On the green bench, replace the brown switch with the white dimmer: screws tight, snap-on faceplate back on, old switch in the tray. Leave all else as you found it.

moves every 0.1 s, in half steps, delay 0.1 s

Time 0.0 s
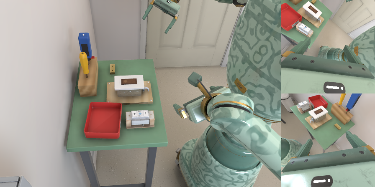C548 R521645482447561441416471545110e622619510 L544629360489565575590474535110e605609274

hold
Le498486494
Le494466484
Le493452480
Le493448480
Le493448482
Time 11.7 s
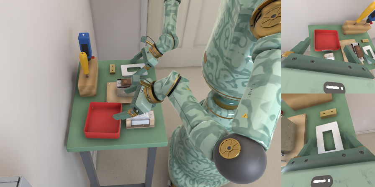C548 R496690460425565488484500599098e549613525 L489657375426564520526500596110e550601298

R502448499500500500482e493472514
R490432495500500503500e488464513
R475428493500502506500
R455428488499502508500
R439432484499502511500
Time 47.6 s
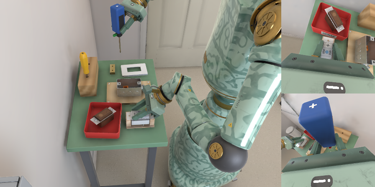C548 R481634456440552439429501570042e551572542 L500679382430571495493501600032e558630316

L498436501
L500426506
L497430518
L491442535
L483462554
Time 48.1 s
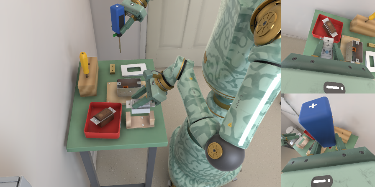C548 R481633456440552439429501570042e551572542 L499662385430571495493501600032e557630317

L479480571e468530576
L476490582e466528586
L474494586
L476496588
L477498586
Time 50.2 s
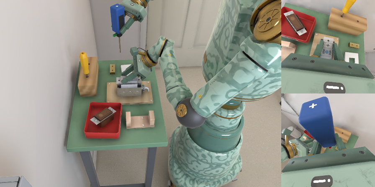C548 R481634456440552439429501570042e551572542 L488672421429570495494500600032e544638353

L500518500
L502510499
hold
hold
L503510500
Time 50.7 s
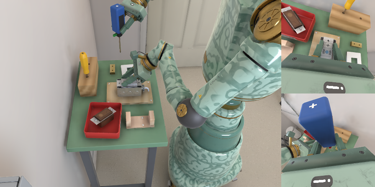C548 R481634456440552439429501570042e551572542 L488675421429570496494500600032e544638353

L506518500
L508526501
L510530499
hold
L510532499503500495500
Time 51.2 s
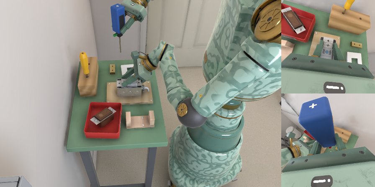C548 R481633456440552439429501570042e551572542 L488675421427568495494501600032e544638354

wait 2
L507522499
L504512499
L504502499
L502496499
L502494499
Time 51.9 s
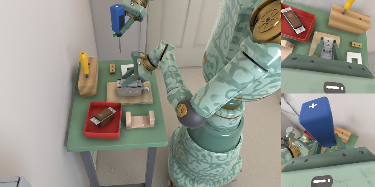C548 R481634456440552439429501570042e551572542 L488675421427568495494501600032e544638354

hold
hold
L502498499
L502504499502500496518
hold
hold
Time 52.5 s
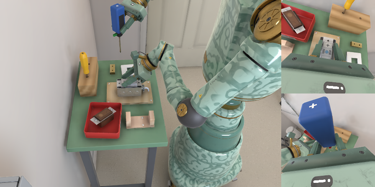C548 R481633456440552439429501570042e551572542 L488675421428569495494501600050e544638354

hold
L500496500
L503478500
L506456498502500499472
L505452493503494497500
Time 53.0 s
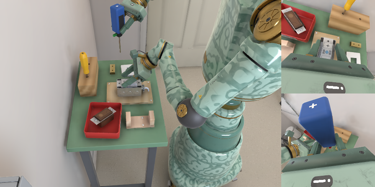C548 R481634456440552439429501570042e551572542 L488671421429570496494500600038e544638353

L502460487505488493500e502502509
L497478479505482488500e505504512
L491494471508476482500
L490504467510472481500
L490504464510472481500
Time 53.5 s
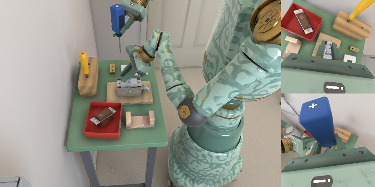C548 R481634456440552439429501570042e551572542 L487666416438578489478495597022e545639356

L490504467510472481500
L490504467510472481500
L490504467510472481500
L490504467509472479500
L491504468509472479500
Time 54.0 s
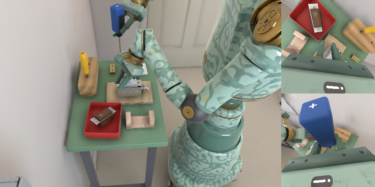C548 R481634456440552439429501570042e551572542 L484667406458589483452493587022e548641360

L491502468510472481500
L491502468510472481500
L491502468510472481500
L492508473510474481500
L493516477507476483500
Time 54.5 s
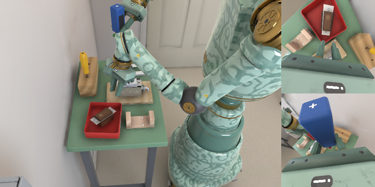C548 R481634456440552439429501570042e551572542 L481669397483597485428498569022e547641370

L493526480505484490500
L493534485
L494536490
L495534491
L499520496
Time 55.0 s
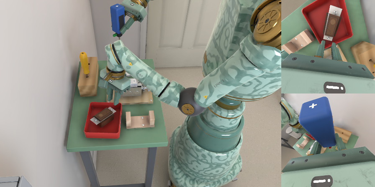C548 R481634456440552439429501570042e551572542 L479677393488598486423500564022e546640366

L502506499500500500500
hold
hold
hold
L499512498500502500500
L499524498499502498500
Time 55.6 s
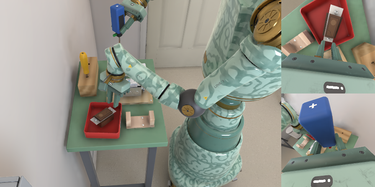C548 R481634456440552439429501570042e551572542 L479680393488598485423500564022e546640364

L499526496497502500500
L499520496
L500518497500502500500
L500514497
L500508497
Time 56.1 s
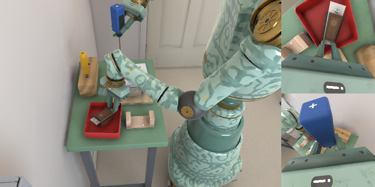C548 R481634456440552439429501570042e551572542 L479686392488598484424501565022e545640362

hold
L502500499500500500486
hold
hold
hold
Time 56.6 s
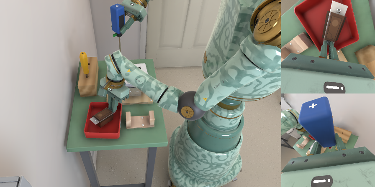C548 R481634456440552439429501570042e551572542 L479686392488598484424501565008e545640362

L501498502
L501492502
L503482503
L504478502
L505480503
L503488503
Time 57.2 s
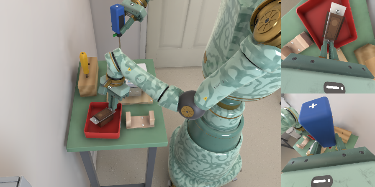C548 R481634456440552439429501570042e551572542 L479683392488598484424501565008e545640363

hold
hold
hold
Le492496488
Le478486466
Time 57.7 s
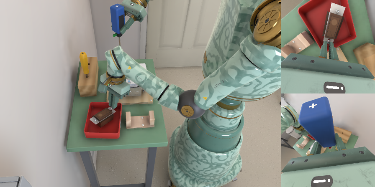C548 R481634456440552439429501570042e551572542 L479682393488598484424501565008e545640364

L500498500e468476451
Le463470448
Le461466449
L503498500e461460455
L503498500e462456459
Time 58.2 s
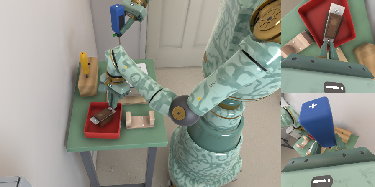C548 R481634456440552439429501570042e551572542 L479682393488598484424501565008e537633352

Le461452465
Le461450470
L503488500e466456476
L507464505500500497500e477468486
L512446511500502497500
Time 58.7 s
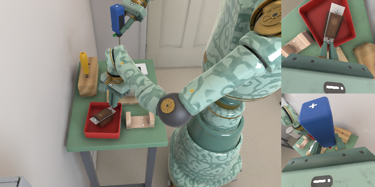C548 R481634456440552439429501570042e551572542 L479680393488598484424501565008e528621343

L516442518502506499500
L524454524503514497500
L532472533503524495500
L537486539503532492500
L539490545503536492500
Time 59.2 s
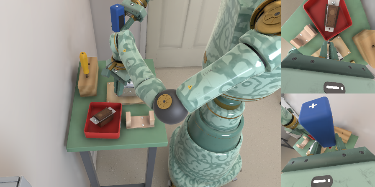C548 R481634456440552439429501570042e551572542 L485669400489599488434502575008e524617342

L542492545503538492500
L544494544506538492500
L542494545506536492500
L542494545505536493497
L542494543503536492500
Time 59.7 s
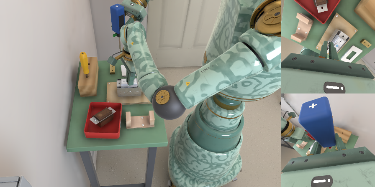C548 R481634456440552439429501570042e551572542 L497667414494600496467502594008e524618348

L542494543503536492500
L536500538505532493500
L528510529505524493500
L517522517502514496500
L509530508e519526510
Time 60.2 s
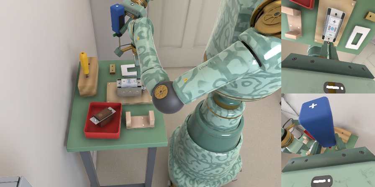C548 R481634456440552439429501570042e551572542 L506669422500600499493501600008e525621354

L504528502
hold
L500502500501500502500
hold
hold
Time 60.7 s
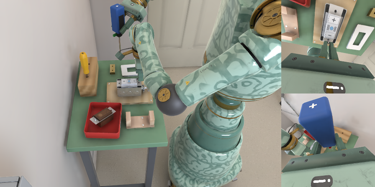C548 R481634456440552439429501570042e551572542 L506672423500600500493500600008e527624354

hold
L502504499
L500508497500502500500
L500510497
L500508500
L501508502
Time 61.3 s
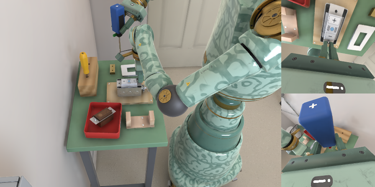C548 R481634456440552439429501570042e551572542 L506674422500600500494500600008e528625354

L503508500
hold
L500502500
hold
hold
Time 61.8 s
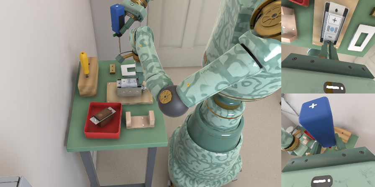C548 R481634456440552439429501570042e551572542 L506676422500600500494500600007e529626354

L500498500500500500514
hold
hold
hold
L502496499
L502482499
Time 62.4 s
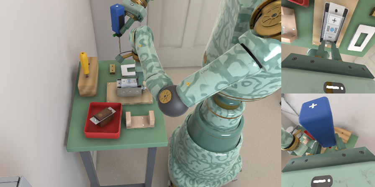C548 R481634456440552439429501570042e551572542 L506676423500600500494500600021e528625354

L500466497
L496454493
L490452485500496500500
L471464467498482504500
L453482449495470507500
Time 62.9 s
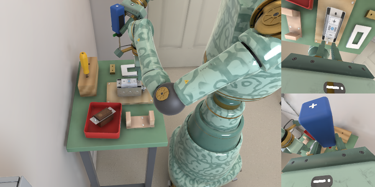C548 R481634456440552439429501570042e551572542 L504666420499600500491500600021e524619350

L443494438495466507500
L439498433495466507500e504492465
L438498432495466507500
L438498432497466508500
L438498432497464508500
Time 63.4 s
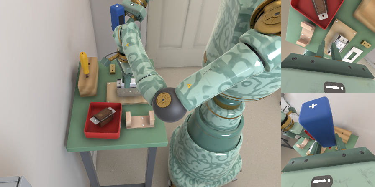C548 R481634456440552439429501570042e551572542 L490665405494600495463503593021e524617343

L440498431495464507500
L441498432494466508500
L441500435495466510500
L446506441497468508500
L454514447495472507500
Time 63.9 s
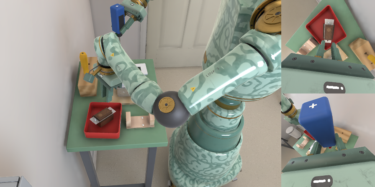C548 R481634456440552439429501570042e551572542 L471665384490599487432502573021e524613336

L467524462497482505500
L479532476
L490536485
L495534491
L499522496
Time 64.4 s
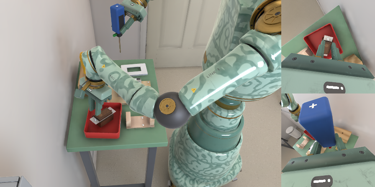C548 R481634456440552439429501570042e551572542 L465672376489598484424502566021e524614337

L500506500
hold
hold
hold
L497512497
L495524494500502500500
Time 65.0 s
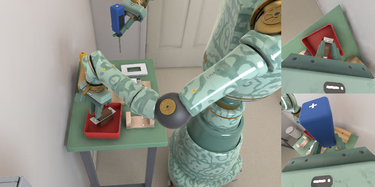C548 R481634456440552439429501570042e551572542 L464675376488598484425502566021e525615337

L496524495500504500500
L496520495
L499516496
L500514497
hold
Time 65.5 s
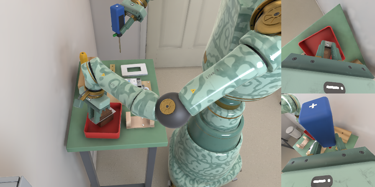C548 R481634456440552439429501570042e551572542 L463681375489598484426502567021e525617339

hold
hold
L500500500500500500486
hold
hold
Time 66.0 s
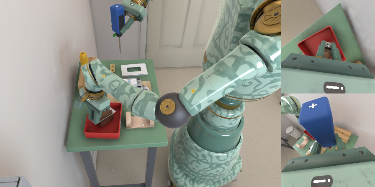C548 R481634456440552439429501570042e551572542 L463682374488598484426502567008e525617339

hold
L503494500
L504486502
L503480503
L503478503
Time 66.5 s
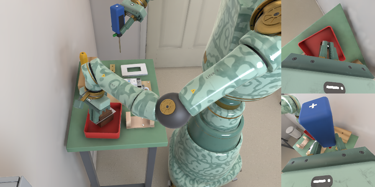C548 R481634456440552439429501570042e551572542 L463681375489598484426502567008e525617339

L504484502
L503492500
hold
hold
hold
L504478505
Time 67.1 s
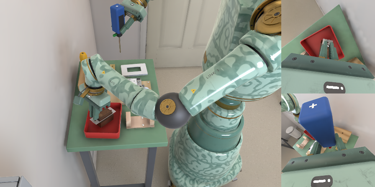C548 R481634456440552439429501570042e551572542 L463677375488598484426502567008e525616338

L508458512500502500500
L514454525500510497500
L520462538502518496500
L525478553503526495500
L527490564505530493500
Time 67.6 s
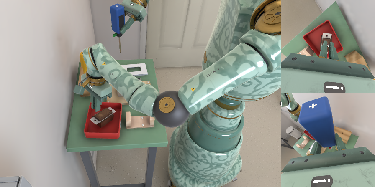C548 R481634456440552439429501570042e551572542 L466669380489598486431502572008e524613338

L528494569505534493500
L528494569503534492500
L528494569503534492500
L528496569506534492500
L529496567506534492500
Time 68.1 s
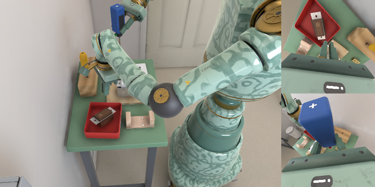C548 R481634456440552439429501570042e551572542 L473667399492599492456504590008e521614346

L529496567505534493500e498510544
L529496567505534493500
L528498563505532493500
L519506547503524495500
L512518529503514497500
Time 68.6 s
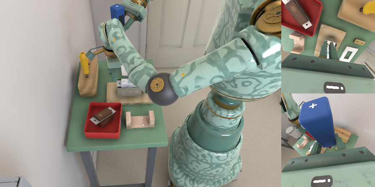C548 R481634456440552439429501570042e551572542 L481667418499600499489501599008e521616359

L507528515
L505530506502502499500
L500518500
L500504500
hold
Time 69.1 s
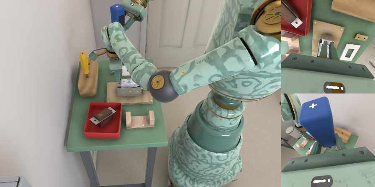C548 R481634456440552439429501570042e551572542 L482673421501600500494500600008e522618362

hold
L502500499
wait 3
L502502496
L503506492
L502508493
